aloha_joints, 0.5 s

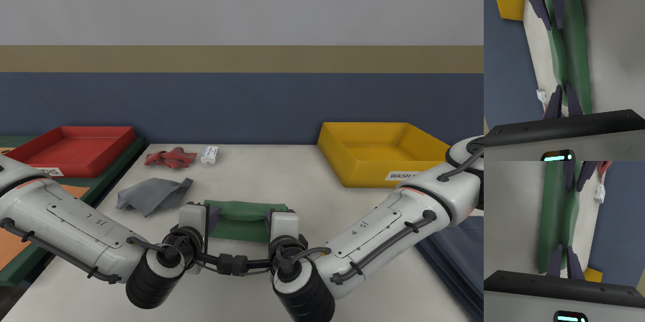R joints 94 21 -120 132 22 -96 35, 469 -78 34, 84 0 -54, 54 -5 84, 13. L joints 100 28 -127 133 14 -78 31, 485 73 33, 82 -18 -54, -54 6 -84, 13. Torso joints 283. Base. Head 0 36. Camera 158 0 449, 81 0 -58, 0 -100 0
[1.750, 0.483, -2.224, 2.327, 0.248, -1.366, 0.545, 0.10, 1.634, 0.369, -2.091, 2.312, 0.377, -1.671, 0.618, 0.10, 0.283, 0.000, 0.000, 0.000, 0.001, 0.621]

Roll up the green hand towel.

[1.805, 0.503, -2.177, 2.362, 0.403, -1.327, 0.496, 0.14, 1.658, 0.396, -2.023, 2.349, 0.496, -1.653, 0.587, 0.15, 0.284, 0.000, 0.000, 0.000, 0.000, 0.621]
